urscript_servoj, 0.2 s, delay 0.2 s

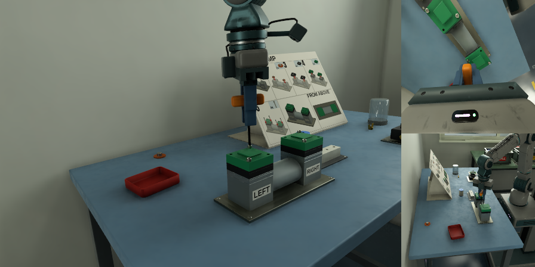R joints -43 9 -15 107 2 65 149, 428 212 159, -1 -1 -100, -86 52 0, 15. Torso joints 430. Base. Camera 44 563 275, 82 -51 -26, -55 -83 -6
servoj([-0.7539, 0.1578, -0.2571, 1.8666, 0.0403, 1.1310, 2.5976])
rq_move(220)
set_torso([0.430])
set_base([0.000, 0.000, 0.0000])

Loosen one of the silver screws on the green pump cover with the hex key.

servoj([-0.6991, 0.1550, -0.1926, 1.8704, 0.0240, 1.1241, 2.0010])
rq_move(255)
set_base([0.000, 0.000, 0.0002])
